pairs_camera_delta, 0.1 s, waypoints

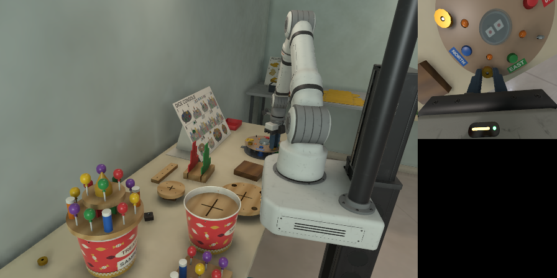R 315 32 1434, -3 92 38, 81 -20 55, 22. Base. Camera 642, 4 -92 -39

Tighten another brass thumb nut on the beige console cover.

position x=+0 y=+0 z=+1 rotation rx=-1.1 ry=+26.7 rz=+11.2 grip=-22 | base forward=+1 left=+0 turn_left=+0.0
